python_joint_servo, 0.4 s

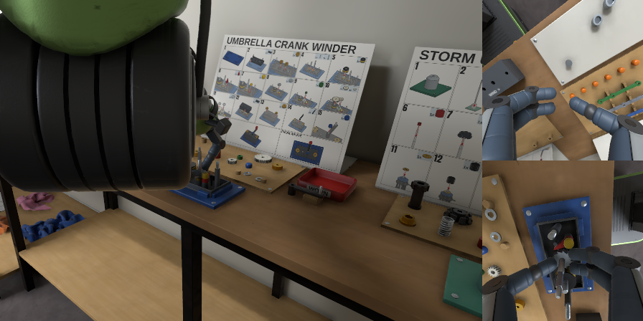R joints -42 -9 105 -33 -68 -128, 403 -12 33, 5 -2 -100, -100 8 -5, 15, tips 0 -16 129, 12 16 131, -12 16 131. L joints 17 -4 113 -22 -76 -146, 460 377 109, 0 0 -100, 62 79 0, 17, tips 0 18 129, 12 -17 131, -12 -17 131. Torso joints 640. Base. Camera -50 -405 302, 78 51 -37, 56 -83 5
right.servo_j([-0.738, -0.152, 1.825, -0.579, -1.180, -2.241])
right.gripper.move(0.015)
right.move_thumb(0.000, -0.016, 0.129)
right.move_index(0.012, 0.016, 0.131)
right.move_middle(-0.012, 0.016, 0.131)
left.servo_j([0.291, -0.062, 1.972, -0.389, -1.329, -2.550])
left.gripper.move(0.017)
left.move_thumb(0.000, 0.018, 0.129)
left.move_index(0.012, -0.017, 0.131)
left.move_middle(-0.012, -0.017, 0.131)
torso.move(0.640)
base.move(0.000, 0.000, 0.000)

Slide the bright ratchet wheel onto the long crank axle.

right.servo_j([-0.738, -0.152, 1.824, -0.579, -1.179, -2.241])
right.gripper.move(0.022)
right.move_thumb(0.000, -0.020, 0.129)
right.move_index(0.012, 0.020, 0.131)
right.move_middle(-0.012, 0.020, 0.131)
left.move_thumb(0.000, 0.017, 0.130)
